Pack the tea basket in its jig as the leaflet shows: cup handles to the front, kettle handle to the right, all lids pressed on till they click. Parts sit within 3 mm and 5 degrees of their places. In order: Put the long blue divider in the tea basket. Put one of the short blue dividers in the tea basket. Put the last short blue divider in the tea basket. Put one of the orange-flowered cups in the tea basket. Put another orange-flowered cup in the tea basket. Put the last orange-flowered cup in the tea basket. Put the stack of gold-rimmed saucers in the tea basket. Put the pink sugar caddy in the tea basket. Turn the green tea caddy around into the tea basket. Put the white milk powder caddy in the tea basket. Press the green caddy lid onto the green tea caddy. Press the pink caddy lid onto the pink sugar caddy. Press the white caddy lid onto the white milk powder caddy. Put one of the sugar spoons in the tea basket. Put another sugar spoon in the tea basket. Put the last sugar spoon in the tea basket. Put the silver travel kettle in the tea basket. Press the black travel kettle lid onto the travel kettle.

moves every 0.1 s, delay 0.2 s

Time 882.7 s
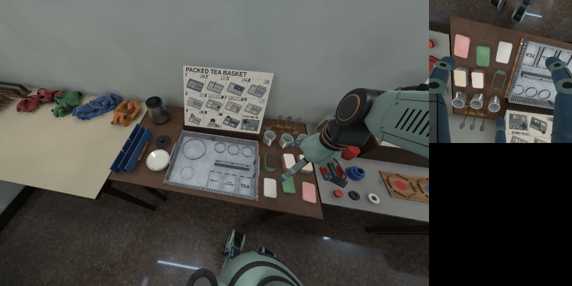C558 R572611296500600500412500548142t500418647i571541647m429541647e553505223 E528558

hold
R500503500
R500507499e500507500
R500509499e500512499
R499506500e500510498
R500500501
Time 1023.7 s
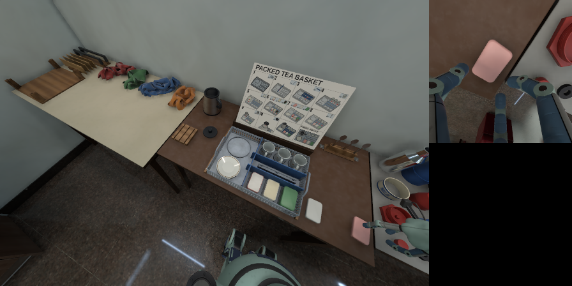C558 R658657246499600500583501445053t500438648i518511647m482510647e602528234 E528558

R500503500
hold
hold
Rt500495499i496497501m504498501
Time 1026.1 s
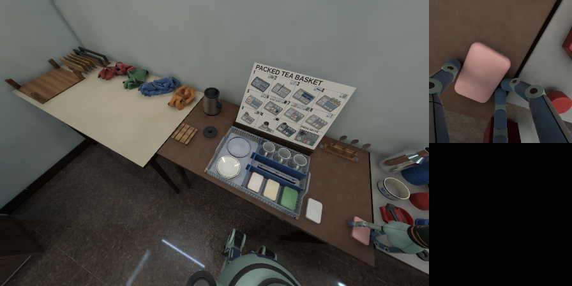C558 R658671245500600500582500442047t500425647i509505647m491505647e610536237 E528558

Rt500516503
Rt500516502
Rt500516501i500498499m501497499
Rt500517501i500495498m501495499
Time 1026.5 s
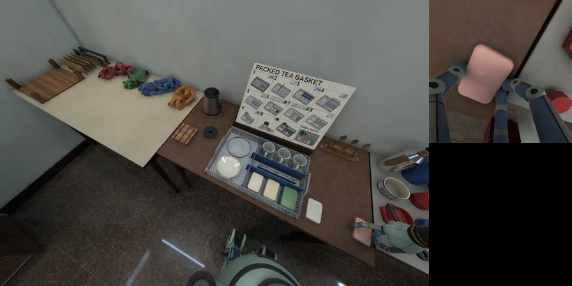C558 R658671245500600500582500442042t500436649i508507647m491507647e610536237 E528558

Rt500517501i500492498m501491498
Rt500517500i498491497m502490497
Ri497490496m504489496
Ri496489496
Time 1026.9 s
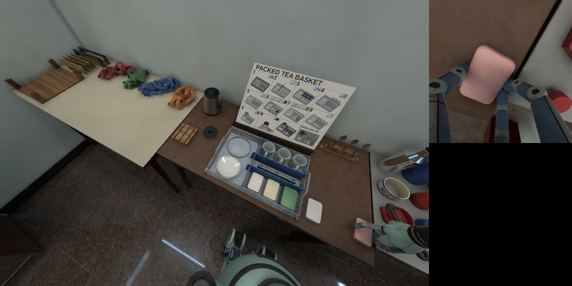C558 R658670245500600500582500442041t500438649i509509647m492509647e610536237 E528558

hold
hold
R499491501
R497480502
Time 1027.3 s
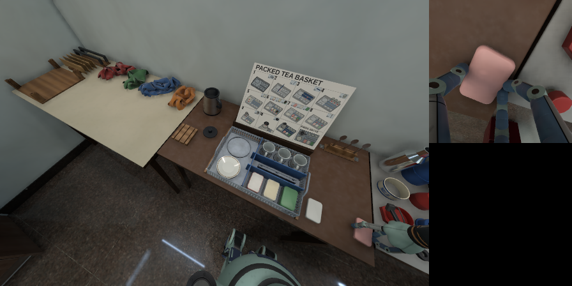C558 R658671245500600500582500442041t500438649i508508647m492508647e610536237 E528558

R490470505
R481464509500499500500
R471467514
R462473517500499500500
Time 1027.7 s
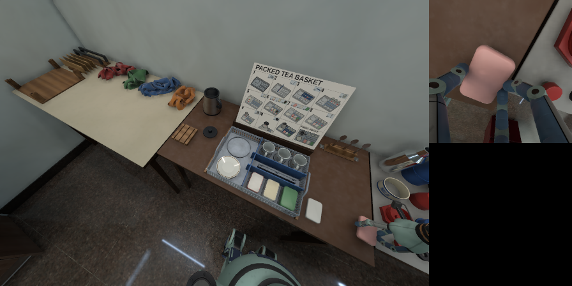C558 R654659248500600500582500443041t500438649i508508647m492508647e601527236 E528558

R458479519500498501500
R456485520
R455490521500499501500
R454492522
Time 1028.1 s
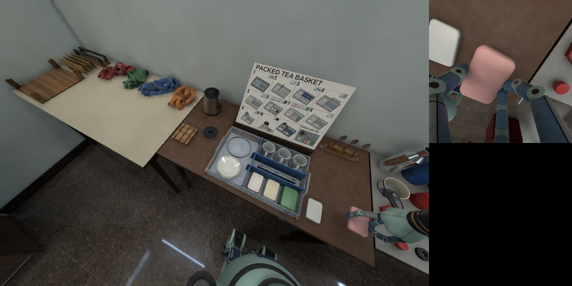C558 R636649256500600500583500445041t500438649i508508647m492508647e586518236 E528558

R454494522500498501500
R454496522
R453498523500499501500
R454499522500499501500
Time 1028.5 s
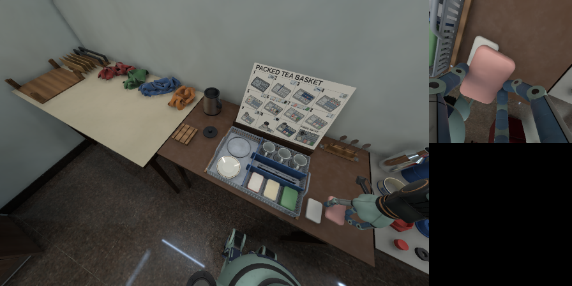C558 R616646266500600500584499446041t500438649i508508647m492508647e574513237 E528558

R454500522501498501500
R454500522
R453500522500499501500
R453500523500498501500
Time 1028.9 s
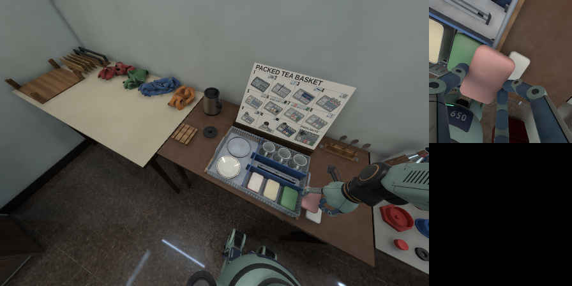C558 R596646275500600500586500448041t500438649i508508647m492508647e565511237 E528558

R453501523
R454501522501499501500
R454501522501499501500
R454503522501498501500
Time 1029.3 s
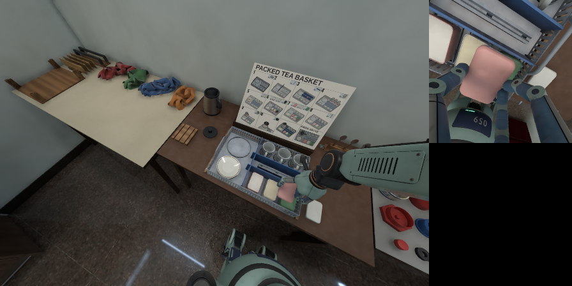C558 R575646285501600500587499450041t500438649i508508647m492508647e559511240 E528558

R456509522
R462513519500499501500
R476515513
R489515506
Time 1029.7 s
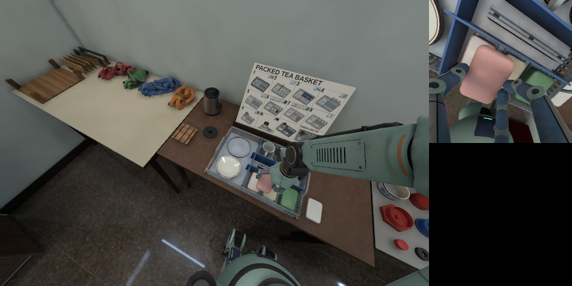C558 R557649294501600500588499452041t500438649i508508647m492508647e555513247 E528558

R496510502
R499504501
hold
R500500500
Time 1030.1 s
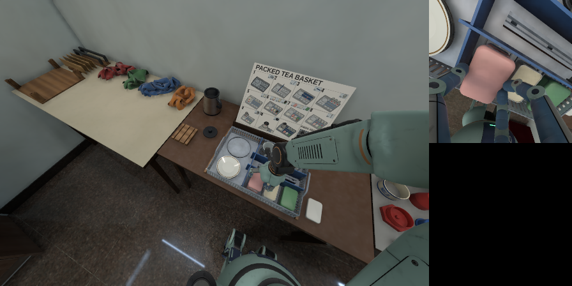C558 R554654296500600500588500452041t500438649i508508647m492508647e554516252 E528558

R500500500
R500504500
R500509500
R501512500
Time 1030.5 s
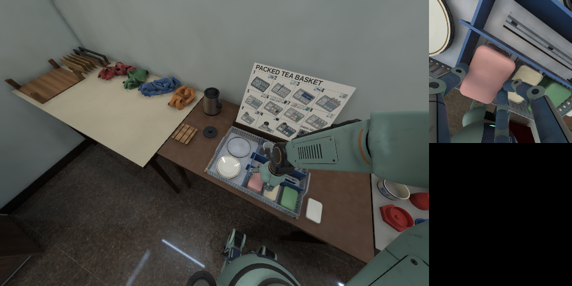C558 R554654296500600500588500452041t500438649i508508647m492508647e554516253 E528558

R501514500
R500514500500501499500
R500513500
R500510500500500500500
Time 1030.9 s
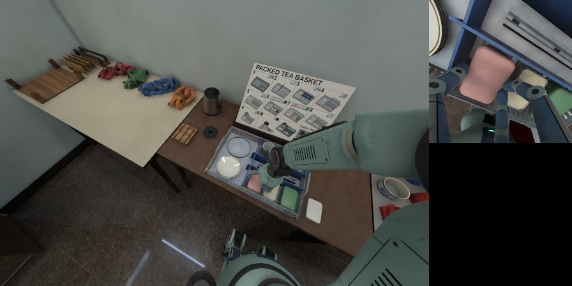C558 R554660296500600500588500452041t500438649i508508647m492508647e554519257 E528558

R500507500
hold
hold
R500501500
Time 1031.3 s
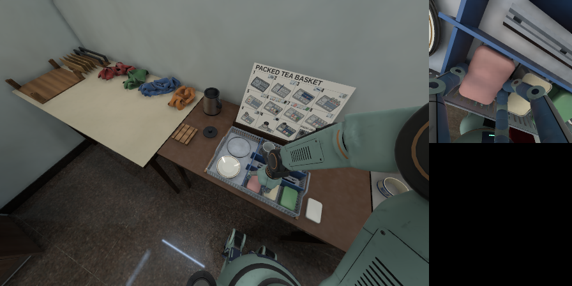C558 R554662296500600500588500452040t500438649i508508646m492508647e555521260 E528558

R500499500
R500499500
hold
hold
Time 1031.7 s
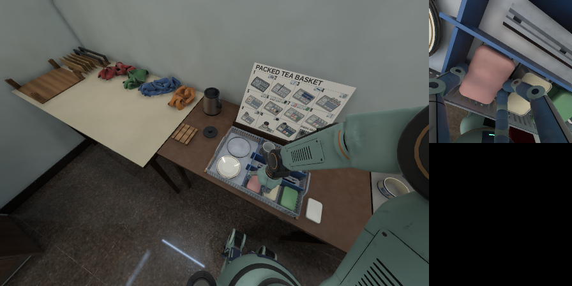C558 R554662296500600500588500452040t500438649i508508647m492508647e555520259 E528558

Rt500501500i504502500m496502500
Rt500501500
Rt500501500i504502500m496502500
Ri504501500m496501500
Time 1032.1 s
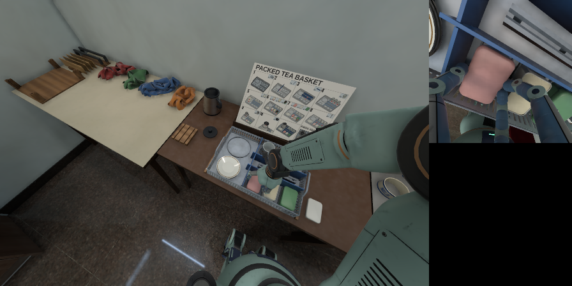C558 R554662296500600500588500452044t500437648i510509646m491510647e554520259 E528558

Rt500501500i505501499m495501499
hold
Ri504502500m496502500
Ri502502501m498502501
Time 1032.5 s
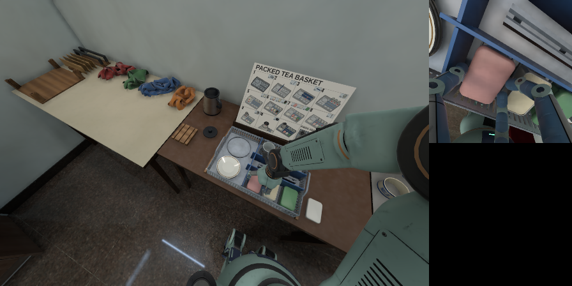C558 R554662296500600500588500452050t500437648i514511646m486511646e554520259 E528558

hold
hold
R501490499
R505479497
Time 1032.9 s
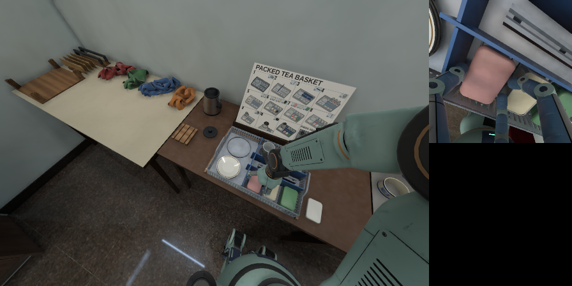C558 R554662296500600500588500452054t500437648i517513647m484513647e554520259 E528558

R520476491
R535479484i500499500m499499500
R544486480i501498500m499498500
R548493478
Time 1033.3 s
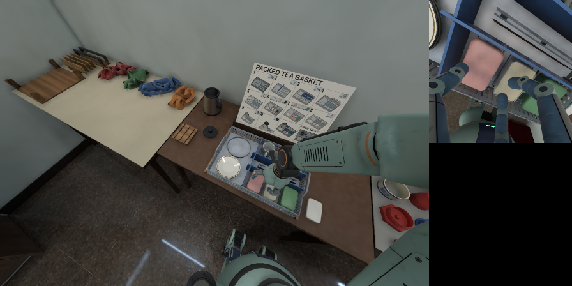C558 R562653292500600500588500452053t500437648i517512647m484513647e557514249 E528558

R550498477i501499500m499499500
R550500477
R550500477
R551501477
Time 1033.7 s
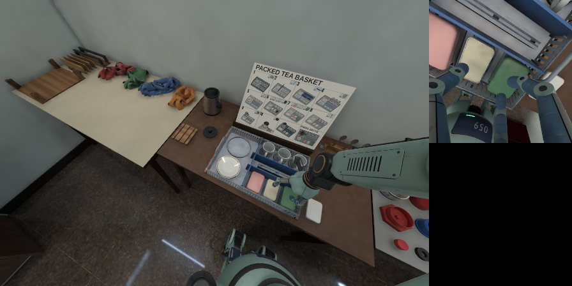C558 R583651282499600500588500452053t500437648i518511647m482511647e564513243 E528558

R550503477
R549505477
R546510479
R541515481
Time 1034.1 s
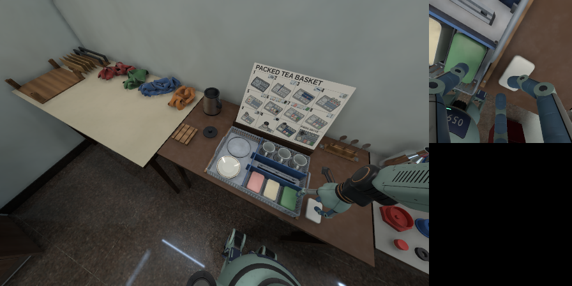C558 R605652271500600500587501452053t500437648i518511647m482511647e572514241 E528558

R528518487
R513518494
R504511498
R501504500500500500500
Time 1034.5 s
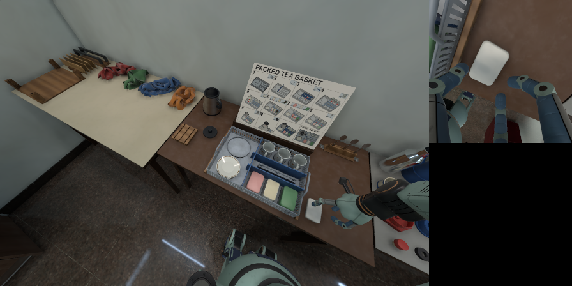C558 R617659265500600500587500452053t500437648i518511647m482511647e582519243 E528558

hold
hold
Rt500498498i496497500m504497500
Rt500490498
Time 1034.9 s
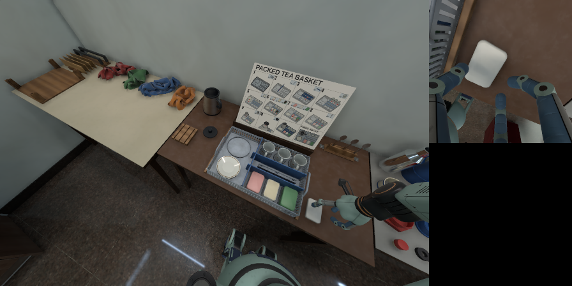C558 R618660265500600500587500452053t500437648i518511647m482511647e583520244 E528558

Rt500492499
Ri496498500m504498500
Rt500496500i496498500m504498500
Rt500496500i496498500m504498500
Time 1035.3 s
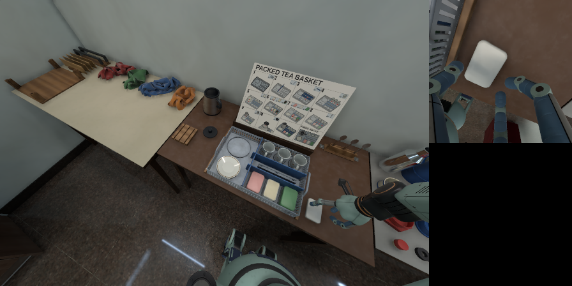C558 R618660265500600500587500452052t500429647i514508647m486508647e583520244 E528558

Ri496498500m504497500
hold
Ri498499500
hold
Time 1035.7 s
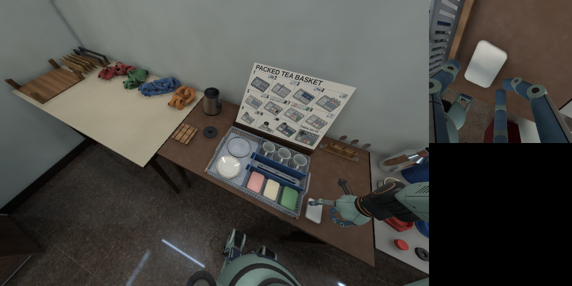C558 R618660265500600500587500452048t500425647i509506647m491505647e583520244 E528558

hold
R499506500
R499513500
R499519500
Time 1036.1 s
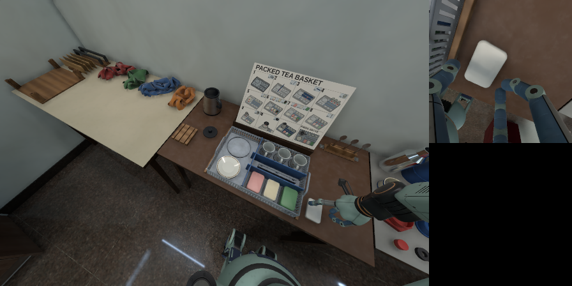C558 R618660265500600500587500452047t500425647i508505647m492505647e584520244 E528558

R500521500
R500518500
R500513500
R500507500
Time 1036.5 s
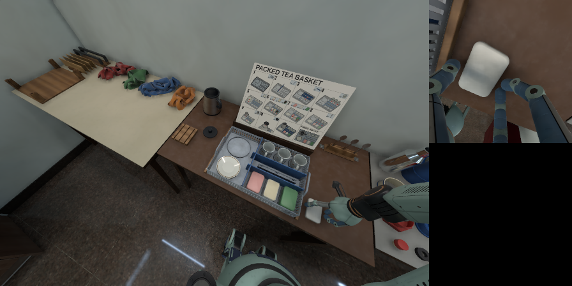C558 R617669265500600500587500452047t500425647i508505647m492505647e589526249 E528558

hold
hold
Rt500508501
Rt500516503
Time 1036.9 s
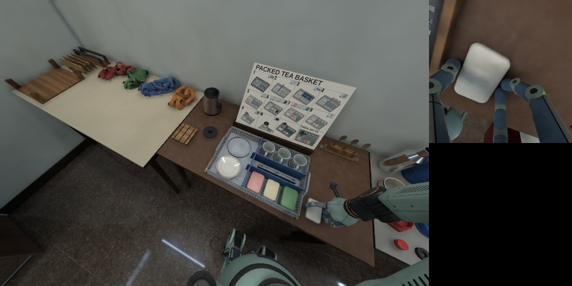C558 R617671265500600500587500452047t500425647i508505647m492505647e590527249 E528558

Rt500516503
Rt500516502
Rt500516501i501497499m500498498
Rt500517501i501495499m498496499
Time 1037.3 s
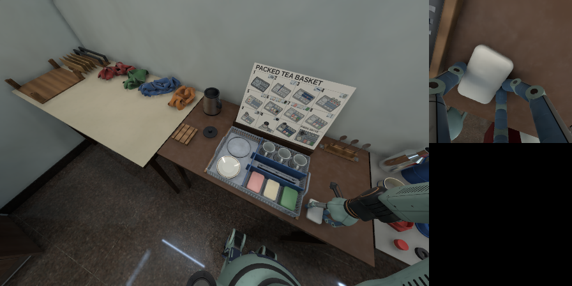C558 R617670265500600500587500452042t500436649i508507647m492507648e590527249 E528558

Rt500517500i500492497m498493498
Rt500517500i499491497m500492498
Ri497490496m502491497
hold
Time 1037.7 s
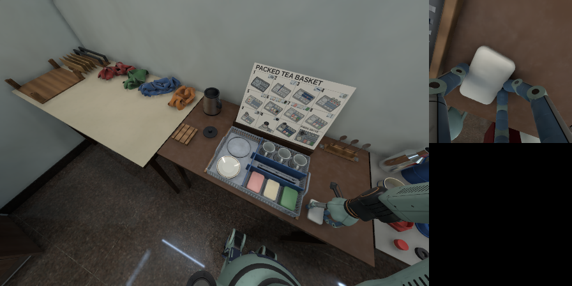C558 R617670265500600500587500452041t500439649i508509647m491509647e590527249 E528558

hold
R499491500
R498480500
R495469499
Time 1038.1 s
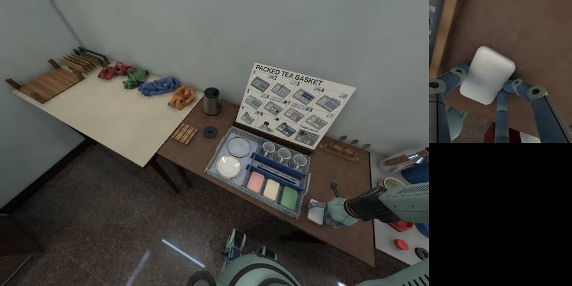C558 R617669265500600500587500451041t500439649i508509646m491509647e589526248 E528558

R489462499
R477463500
R465472500
R457483501
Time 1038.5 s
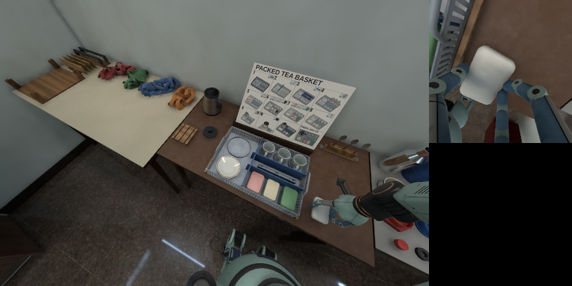C558 R612654265500600500587500452041t500439649i508509646m491509647e577516240 E528558

R453494503
R452499510
R454500518
R458500526
